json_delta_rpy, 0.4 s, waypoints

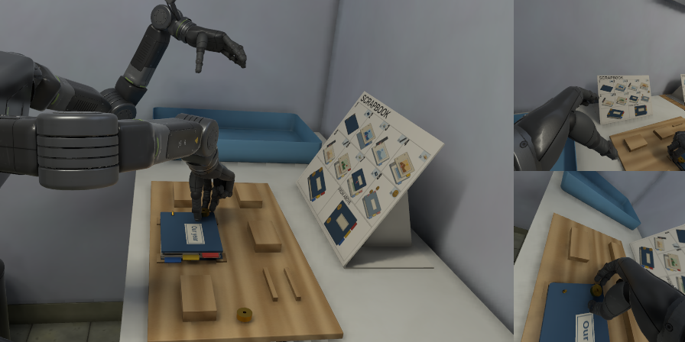R 496 -79 46, 0 0 -100, 46 89 0, 38, tips 15 19 124, 23 72 125, 6 72 125, -10 41 64, -21 40 58. L 548 282 292, 21 -72 -66, -96 -3 -28, 96, tips 15 12 123, 21 -106 124, 4 -106 125, -13 -107 122, -28 -104 102. Base. Camera 405 -1064 521, 18 92 -36, 98 -16 10

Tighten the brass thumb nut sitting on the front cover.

{"right": {"position": {"x": 0.7, "y": -0.4, "z": 8.0}, "grip": 0.43, "thumb": {"thumb_x": -0.4, "thumb_y": 0.2, "thumb_z": 1.0}, "index": {"index_x": 1.0, "index_y": 3.0, "index_z": 0.0}, "middle": {"middle_x": 0.0, "middle_y": 3.2, "middle_z": 1.0}, "ring": {"ring_x": -0.1, "ring_y": 0.2, "ring_z": 1.1}, "little": {"little_x": 0.1, "little_y": -0.1, "little_z": 2.0}}, "left": {"position": {"x": 0.3, "y": 0.3, "z": -0.3}, "rotation": {"roll": 0.0, "pitch": -0.1, "yaw": 0.0}}, "base": {"forward": -0.2, "left": 0.0, "turn_left": 0.0}}
